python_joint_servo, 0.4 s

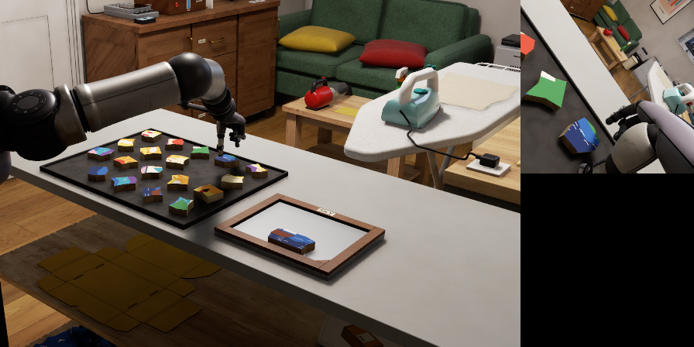R joints 115 51 43 78 -97 -39 48, 622 -322 898, -1 0 -100, 97 -23 0, 43, tips 13 1 104, 12 77 105, 5 37 63, -8 33 56. Torso joints 742. Base. Camera -913 -849 1522, 88 26 -39, 29 -96 3
arm.servo_j([2.000, 0.884, 0.755, 1.363, -1.692, -0.676, 0.841])
arm.gripper.move(0.043)
arm.move_thumb(0.013, 0.001, 0.104)
arm.move_index(0.012, 0.077, 0.105)
arm.move_middle(0.005, 0.037, 0.063)
arm.move_ring(-0.008, 0.033, 0.056)
torso.move(0.742)
base.move(0.000, 0.000, 0.000)

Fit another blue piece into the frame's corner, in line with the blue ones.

arm.servo_j([1.943, 0.824, 0.761, 1.298, -1.678, -0.642, 0.857])
arm.move_ring(-0.009, 0.033, 0.055)
